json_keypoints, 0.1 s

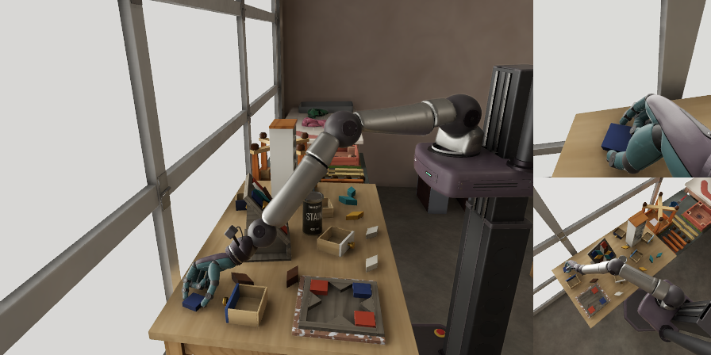R 792 315 16, 32 64 -70, 89 -45 0, 29, tips 15 15 125, 15 74 125, 6 43 74, -10 40 66, -22 39 60. Base. Camera 547 1082 628, 6 -93 -35, -100 -5 -4
{"arm": {"points": [752.9, 237.6, 99.9, 769.7, 325.5, 16.3, 813.5, 303.5, 16.4], "thumb": [14.7, 14.5, 124.5], "index": [14.9, 73.7, 125.2], "middle": [6.4, 43.5, 73.8], "ring": [-9.9, 40.4, 66.0], "little": [-21.5, 39.3, 59.5]}, "base": [0.0, 0.0, 0.000]}

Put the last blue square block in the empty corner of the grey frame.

{"arm": {"points": [752.7, 237.4, 100.8, 771.4, 324.4, 17.2, 811.5, 304.3, 17.3], "thumb": [15.2, 18.3, 124.1], "index": [15.4, 69.6, 124.8], "middle": [6.3, 43.5, 74.0], "ring": [-10.0, 40.3, 65.3], "little": [-21.3, 39.4, 59.1]}}
